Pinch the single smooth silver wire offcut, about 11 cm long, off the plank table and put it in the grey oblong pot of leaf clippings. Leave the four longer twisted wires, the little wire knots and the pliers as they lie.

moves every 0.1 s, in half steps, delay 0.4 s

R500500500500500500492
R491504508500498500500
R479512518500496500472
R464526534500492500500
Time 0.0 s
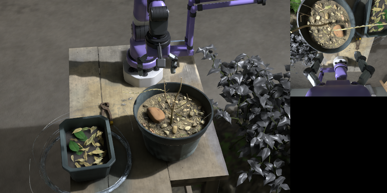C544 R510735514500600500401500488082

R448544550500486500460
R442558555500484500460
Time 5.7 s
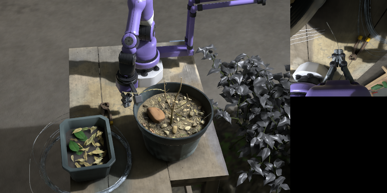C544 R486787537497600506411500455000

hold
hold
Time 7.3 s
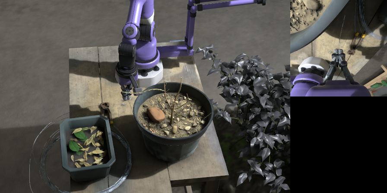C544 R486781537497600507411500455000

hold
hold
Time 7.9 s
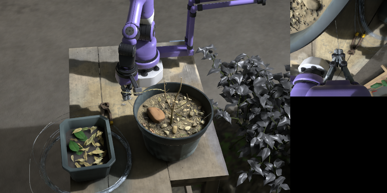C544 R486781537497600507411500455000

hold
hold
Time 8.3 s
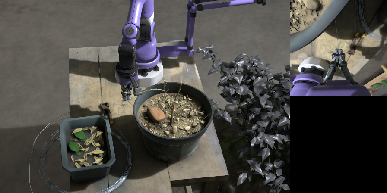C544 R486781537497600507411500455000

hold
hold
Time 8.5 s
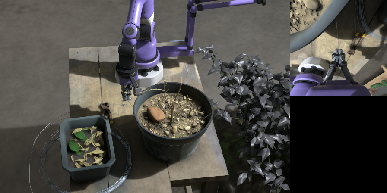C544 R486781537497600507411500455000

hold
R493484496498502499500
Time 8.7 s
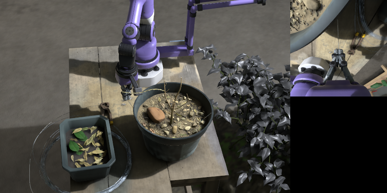C544 R486781537497600507411500455000

R485468489496504499500
R473456472494504498500
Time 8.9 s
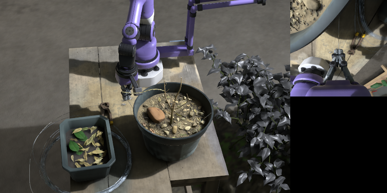C544 R486781537497600507411500455000

R460452453495506496500
R452458440495506496500
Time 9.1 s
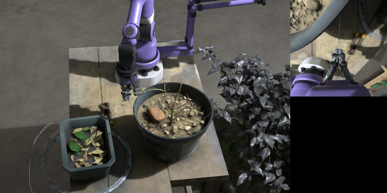C544 R486781537497600507411500455000

R448470433494506498500
R447482430496508499500
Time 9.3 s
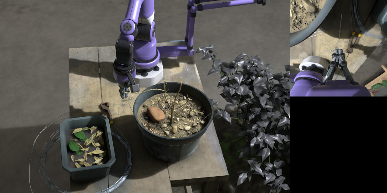C544 R484776535498600505410500457000

R448492428497508501500
R449500424497506501500
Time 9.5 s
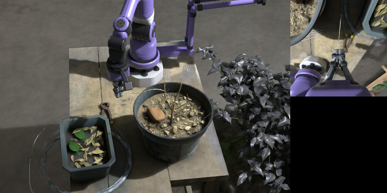C544 R479771529499600503409501459000

R451508423497506501500
R455520426497506501500
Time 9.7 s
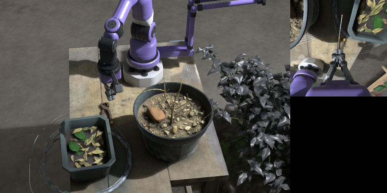C544 R473768521500600501408501461000

R460528430
R470534444499502502500
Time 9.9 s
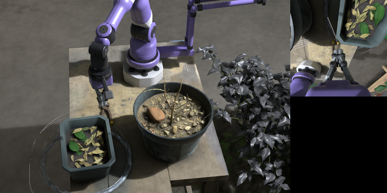C544 R467767513500600501407501464000

R481536460
R491530476
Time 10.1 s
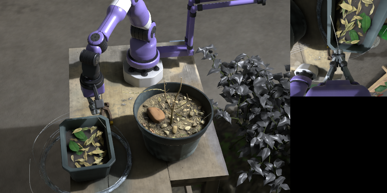C544 R462768505500600501406500466000

R498520487
R500510494498500499500
